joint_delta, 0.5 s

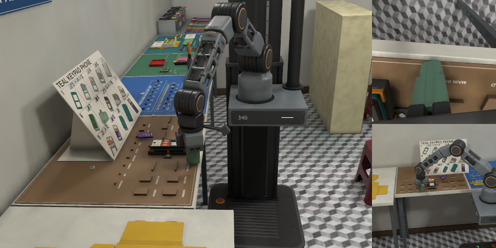R joints 22 46 84 0 50 -129, 553 -197 17, 0 0 -100, 95 30 0, 0. Torso joints 486. Base. Camera 1521 -44 580, -90 -16 -41, -14 99 -6

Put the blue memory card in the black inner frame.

R498505503499489520501 B500500500
